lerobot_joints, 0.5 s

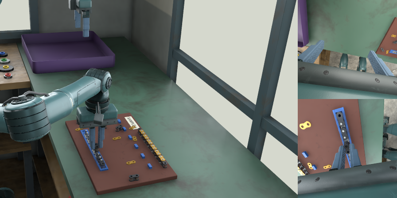R joints 122 56 -117 108 -73 85 -42, 430 -268 54, -1 0 -100, -100 2 1, 13. L joints 140 23 -127 64 -45 100 -150, 507 202 267, 0 0 -100, 0 -100 0, 110. Torso joints 266. Base. Camera 127 -1281 727, 38 82 -44, 92 -39 7
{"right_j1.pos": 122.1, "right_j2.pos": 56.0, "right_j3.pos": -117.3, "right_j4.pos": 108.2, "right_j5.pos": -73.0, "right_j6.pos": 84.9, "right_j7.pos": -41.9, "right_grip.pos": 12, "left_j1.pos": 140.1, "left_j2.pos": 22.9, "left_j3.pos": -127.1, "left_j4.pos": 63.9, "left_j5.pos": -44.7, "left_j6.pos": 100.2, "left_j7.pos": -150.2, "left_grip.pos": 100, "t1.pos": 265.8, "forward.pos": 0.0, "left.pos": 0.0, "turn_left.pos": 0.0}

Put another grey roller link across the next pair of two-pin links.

{"right_j1.pos": 120.7, "right_j2.pos": 56.2, "right_j3.pos": -117.7, "right_j4.pos": 108.7, "right_j5.pos": -74.3, "right_j6.pos": 83.5, "right_j7.pos": -41.5, "right_grip.pos": 0, "left_j1.pos": 140.1, "left_j2.pos": 22.9, "left_j3.pos": -127.1, "left_j4.pos": 63.9, "left_j5.pos": -44.7, "left_j6.pos": 100.2, "left_j7.pos": -150.2, "left_grip.pos": 100, "t1.pos": 265.8, "forward.pos": -0.1, "left.pos": 0.0, "turn_left.pos": 0.0}
